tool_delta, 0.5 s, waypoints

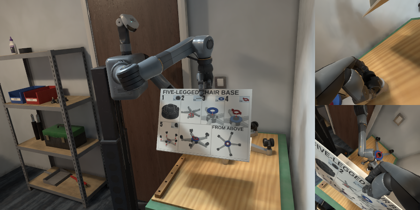R 178 260 1008, -19 87 -46, 34 50 80, 0, tips 17 40 123, 24 53 125, 6 53 124, -14 43 56. L 324 633 1155, 6 100 -4, -92 7 39, 45, tips 17 -16 123, 26 -77 124, 6 -78 125, -14 -43 56. Base. Camera 1545, -3 28 96, 99 10 0

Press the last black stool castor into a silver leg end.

R500500499501500500500t508539477i498474485m500485491r500499500 L499498496501500503505t500503500i500498500m500498500r500500500 B500500500
